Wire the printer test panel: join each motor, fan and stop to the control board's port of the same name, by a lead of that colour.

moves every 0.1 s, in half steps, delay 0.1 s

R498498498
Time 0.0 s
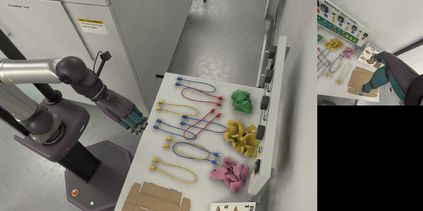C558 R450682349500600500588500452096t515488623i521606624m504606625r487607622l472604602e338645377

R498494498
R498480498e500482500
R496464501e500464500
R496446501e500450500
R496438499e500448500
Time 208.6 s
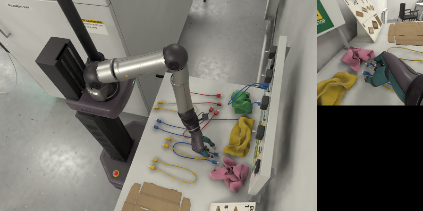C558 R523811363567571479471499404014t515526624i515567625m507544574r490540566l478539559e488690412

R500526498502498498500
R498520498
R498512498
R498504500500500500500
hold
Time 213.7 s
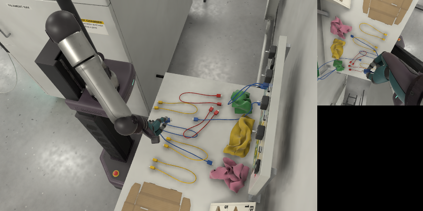C558 R471730371559535573477594473000t513537624i516558625m507545563r490542556l478542551e409627400

R504370544546492494500
R526390551538492494500
R538412556528494495500
R542436554520496495500
R538452550
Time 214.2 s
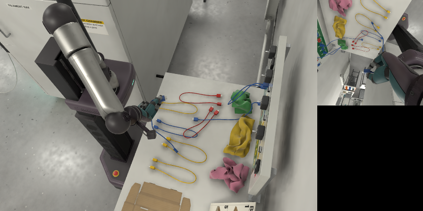C558 R473706382557511581481598500000t513537624i516558625m507545563r490542556l478542551e407626407

R524472535506498496500
R511486519504498498500
hold
hold
hold
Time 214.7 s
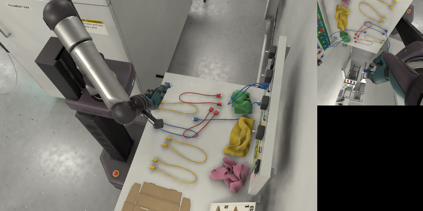C558 R477701388556507583482598504000t513537624i516558625m507545563r490542556l478542551e407626409

hold
hold
hold
hold
hold
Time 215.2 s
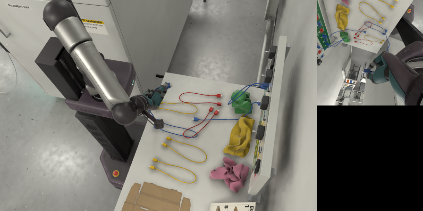C558 R478701387556507583482598504000t513537624i516558625m507545563r490542556l478542551e407626409

hold
hold
hold
hold
hold
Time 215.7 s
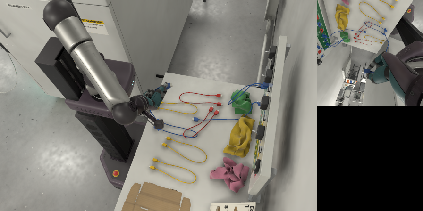C558 R478701387556507583482598504000t513537624i516558625m507545563r490542556l478542551e407626409

hold
hold
hold
hold
hold
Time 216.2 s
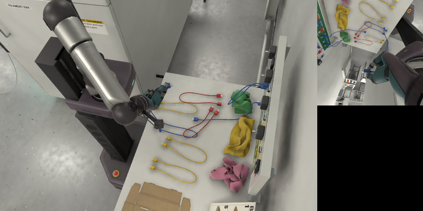C558 R478701387556507583482598504000t513537624i516558625m507545563r490542556l478542551e407626409

hold
hold
hold
hold
hold
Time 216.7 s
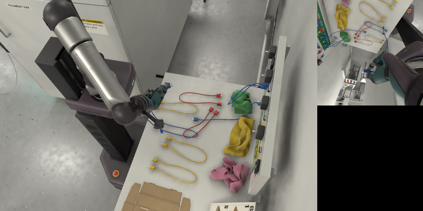C558 R478701387556507583482598504000t513537624i516558625m507545563r490542556l478542551e407626409

hold
hold
hold
hold
hold
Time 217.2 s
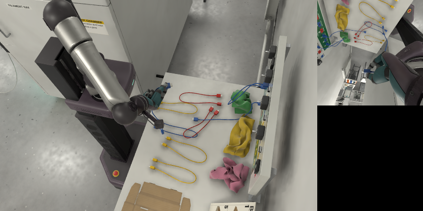C558 R478701387556507583482598504000t513537624i516558625m507545563r490542556l478542551e407626409

hold
hold
hold
hold
hold
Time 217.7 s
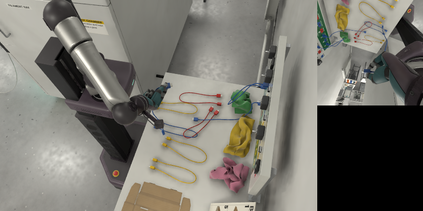C558 R478701387556507583482598504000t513537624i516558625m507545563r490542556l478542551e407626409

hold
hold
hold
hold
hold
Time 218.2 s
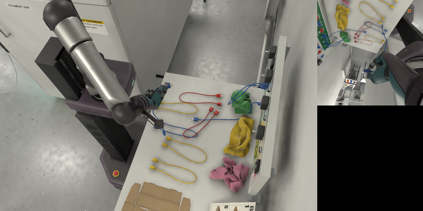C558 R478701387556507583482598504000t513537624i516558625m507545563r490542556l478542551e407626409

hold
hold
hold
hold
hold
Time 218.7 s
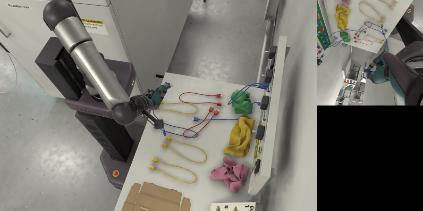C558 R478701387556507583482598504000t513537624i516558625m507545563r490542556l478542551e407626409

hold
hold
hold
hold
hold
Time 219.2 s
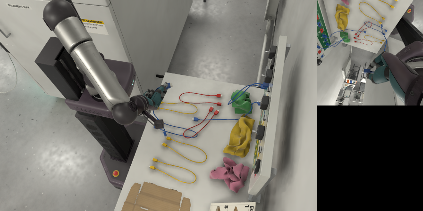C558 R478701387556507583482598504000t513537624i516558625m507545563r490542556l478542551e407626409

hold
hold
hold
hold
hold
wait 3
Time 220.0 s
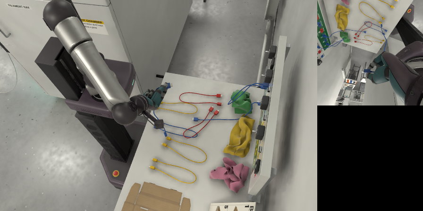C558 R478701387556507583482598504000t513537624i516558625m507545563r490542556l478542551e407626409

hold
R509496524500504500500
R518492549500510500500
R527492573500514500500
R528494581500516500500
R530498585500518500500
